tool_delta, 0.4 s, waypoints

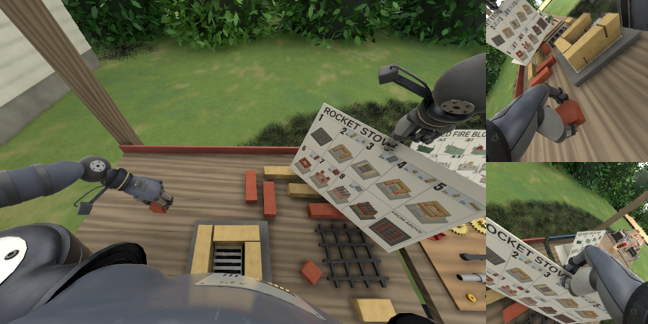R 379 305 286, 0 100 -1, 79 1 62, 0, tips 15 39 123, 23 51 126, 5 51 125, -10 43 56, -22 42 51. L -305 561 231, -1 100 1, -100 -1 6, 41, tips 15 -19 124, 24 -76 125, 7 -76 125, -10 -42 56, -22 -42 51. Base. Camera 1465, 0 80 60, 100 0 0

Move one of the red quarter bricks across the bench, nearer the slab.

R500500499t501519492i498489496m500490494r499500501l501500500 L549500517500500500485t504459484i498524494m498523492r500499500l501500500 B500500500
